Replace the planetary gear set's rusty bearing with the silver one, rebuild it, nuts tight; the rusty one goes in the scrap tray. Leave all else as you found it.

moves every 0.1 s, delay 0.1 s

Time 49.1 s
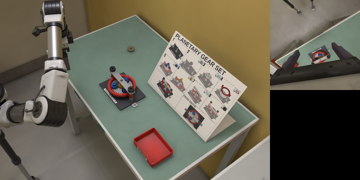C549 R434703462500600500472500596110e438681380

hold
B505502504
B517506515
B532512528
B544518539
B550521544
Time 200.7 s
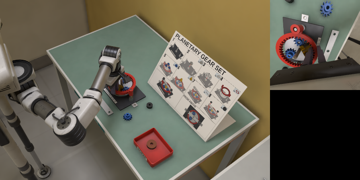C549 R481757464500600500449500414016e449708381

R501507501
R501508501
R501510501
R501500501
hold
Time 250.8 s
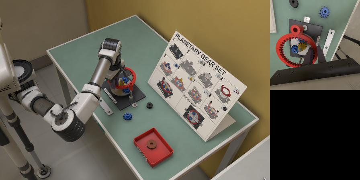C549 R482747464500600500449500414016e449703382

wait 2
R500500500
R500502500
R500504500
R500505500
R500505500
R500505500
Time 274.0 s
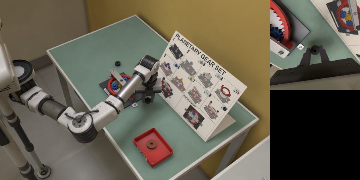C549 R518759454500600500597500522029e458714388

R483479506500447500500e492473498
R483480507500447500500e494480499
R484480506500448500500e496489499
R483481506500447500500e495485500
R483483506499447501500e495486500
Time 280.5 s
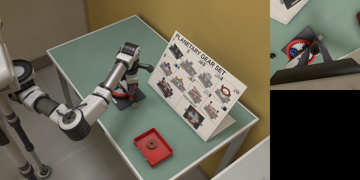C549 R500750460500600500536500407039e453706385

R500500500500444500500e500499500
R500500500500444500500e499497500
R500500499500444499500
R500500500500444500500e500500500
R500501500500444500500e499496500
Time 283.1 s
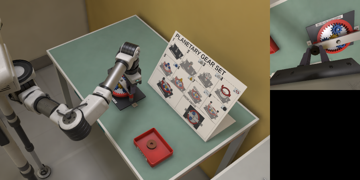C549 R500750460500600500459500591029e453707385

R500500500500556500500e494482501
R500500500500556500500
R500500499500557500500
R500500499500557500500
R500500499500557500500e497491501
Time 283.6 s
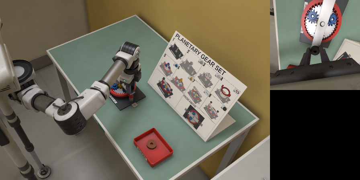C549 R500750461500600500563500578029e450697386

R500500499500556500500e499498500
R500500499500556500500e499499499
R500500499500557500500e500503498
R500500499500557500500
R500500499500557500500e499500499
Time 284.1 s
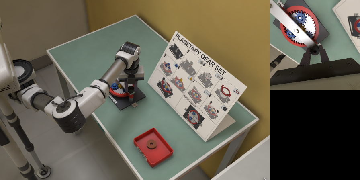C549 R501750461500600500600500499029e450696386

R499500499500557500500e499502498
R499500499500556500500e498501497
R499500499500556500500e500503498
R499500499500557500500
R499500499500557500500e500504498
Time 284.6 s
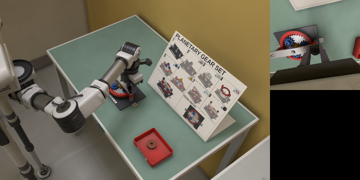C549 R501750461500600500553500415029e450696386

R499500499500556500500
R499500499500556500500e498498499
R498500499500557500500e500502499
R498500500500557500500
R499500500500556500500e501504499
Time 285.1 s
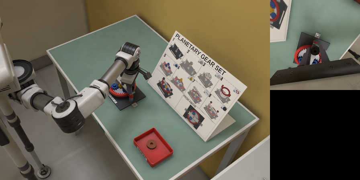C549 R501750460500600500456500410029e449696386

R499500500500556500500e500502499
R499500500500556500500e499498500
R499500500500554500510e500501499
R499500500500540500500
R499500501500524500500
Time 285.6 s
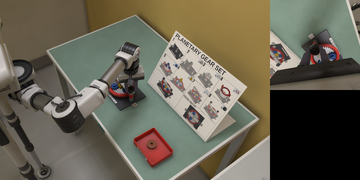C549 R501750460500600500401500485029e449696386

R499500501500508500500
R500500500500495500500
R501500500500474500500
R501500500500455500500e505516497
R500500500500445500500
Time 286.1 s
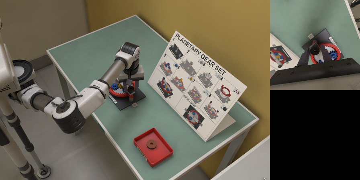C549 R500750460500600500403500475039e450696386

R500500500500444500500
R500500500500444500500
R500500500500444500500
R500500500500444500500
R500500500500444500500e501503500
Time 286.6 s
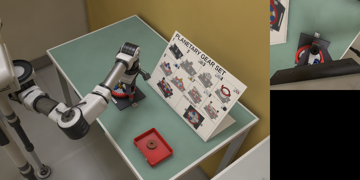C549 R500750460500600500478500402039e453706385

R500500500500444500500
R500499500500444499500e501503500
R500500500500444500500e498496499
R500500500500444500500
R500500500500444500500
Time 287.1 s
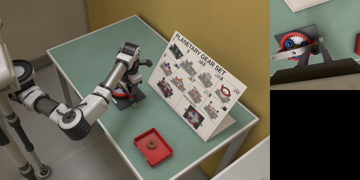C549 R501750460500600500563500422039e453706385

R500500500500444500500e499497500
R500500499500444500500
R499499499500444500500e500502499
R500500501500444500500e500502499
R500500500500444500500e499494501
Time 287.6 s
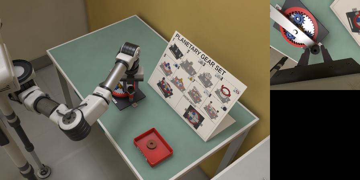C549 R500750460500600500599500510039e453707385

R500500500500444500500
R500500500500444500500e500500500
R500500500500444500500e499497500
R500499500500444500500
R500500500500444500500e500500500
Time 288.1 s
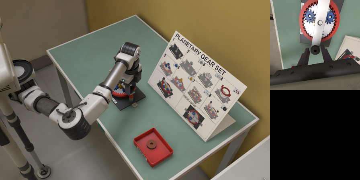C549 R500750460500600500545500589039e453706385

R500501500500444500500e499495501
R500500500500444500500
R500499500500446500461
R500500500500460500500
R500500500500476499500
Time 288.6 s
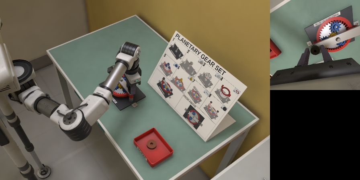C549 R500750460500600500452500588039e454707385

R500500500500490500500
R500500500500497500500
hold
hold
hold
hold
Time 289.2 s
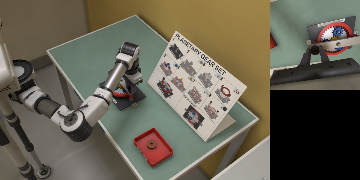C549 R500750460500600500441500580028e454709385

R500500500500522500500
R500500500500545500500
R500500500500556500500
R500500500500556500500
R500500499500556500500
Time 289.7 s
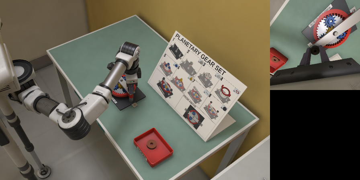C549 R500750460500600500496500600028e453706385

R500500499500557500500e494481502
R500501499500557501500
R500501499500557501500
R500501499500557500500
R500501499500557500500e498496500
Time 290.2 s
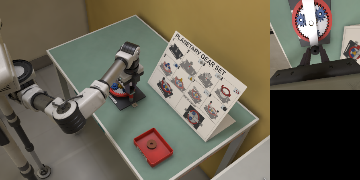C549 R500750461500600500582500557028e450697386

R500501499500556501500
R500501499500556500500e501506498
R499501499500557500500e500503498
R499501499500557501500e501505498
R499501499500557501500e500502499
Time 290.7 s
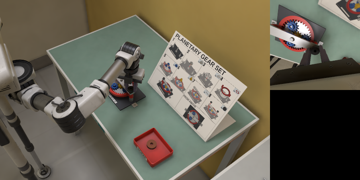C549 R501750461500600500592500461028e450696386

R499501499500557500500
R499501499500556500500e499501498
R499501499501556501500e500502498
R499501499501557501500e501505498
R499501499500557500500e500503499
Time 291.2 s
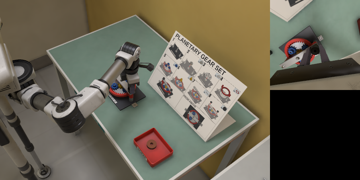C549 R501750460500600500516500401028e450696386

R499501500501557500500e499501499
R499501500501556500500e500503498
R499501500501556500500
R499501500501556500500e499501499
R499501500501557500500e500503499
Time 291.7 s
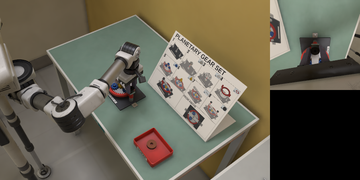C549 R501750460500600500425500433028e449695386

R499501500501554500510
R499501500501540500500
R499501500501524500500
R499501500500508500500
R500500500500495500500
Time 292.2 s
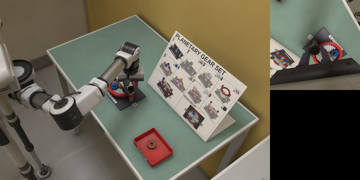C549 R500750460500600500400500497039e448693387

R501500501500474500500e504512497
R501500501501455500500
R500500500500445500500
R500499500500444499500
R500500500500444499500
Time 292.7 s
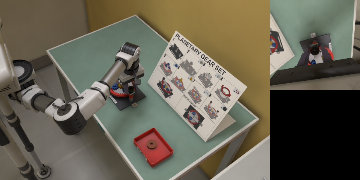C549 R500750460500600500421500439038e450698386

R500500500500444500500
R500500500500444500500
R500500500500444500500
R500500500500444500500e502508499
R500500500500444500500e500500500
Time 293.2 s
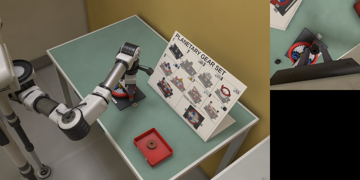C549 R500750460500600501518501402038e453707385

R500500500500444500500
R499500500500444500500e500499500
R500500500500444500500e499496500
R500499500500444499500
R500500500500444500500e500500500
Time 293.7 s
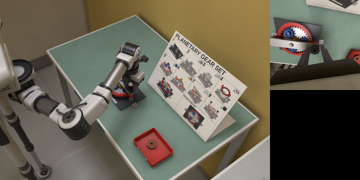C549 R500750460499600500588500453038e453706385

R500500500500444500500e499497500
R500500499500444500500
R500500500500444500500e500500500
R500500500500444500500e499497500
R500499500500444500500
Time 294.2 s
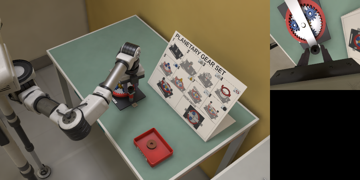C549 R500750460499600500587501549038e453706385

R500500500500443500500e502504501
R500501500500443500500e499496500
R500500500500444499500
R500499500500444500500e500502499
R500500500500444500500e499496501
